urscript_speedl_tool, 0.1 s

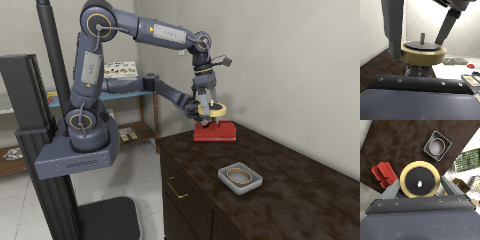R 116 230 691, 23 97 -10, -39 0 -92, 110. L 119 277 690, 43 1 -90, -90 0 -43, 7. Base. Camera 457, 0 38 92, 100 0 0

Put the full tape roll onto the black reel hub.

speedl(in_tool([0.031, 0.011, -0.122, 0.00, 0.00, 0.00]), a=5) # right
rq_move(0) # right
speedl(in_tool([-0.002, -0.007, -0.009, 0.00, -0.05, 0.04]), a=5) # left
rq_move(254) # left
set_base([0.000, 0.000, 0.00])
